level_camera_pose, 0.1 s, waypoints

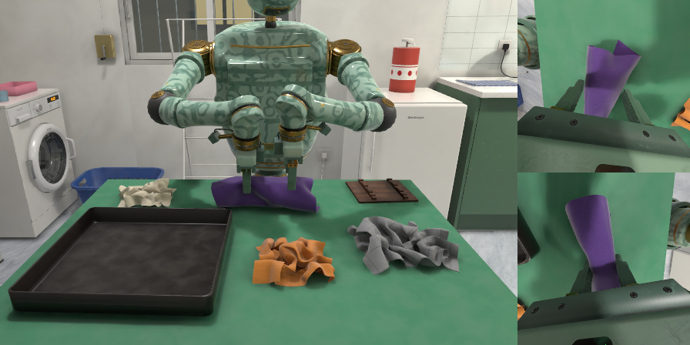R -34 410 995, -1 97 25, 0 -25 97, 39. L 82 388 986, 0 98 21, -1 21 -98, 70. Base. Camera 479, 0 36 93, 100 1 0
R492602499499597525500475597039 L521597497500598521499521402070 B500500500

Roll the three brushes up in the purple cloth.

R492602499499597524501476597031 L521598496500597524499524403067
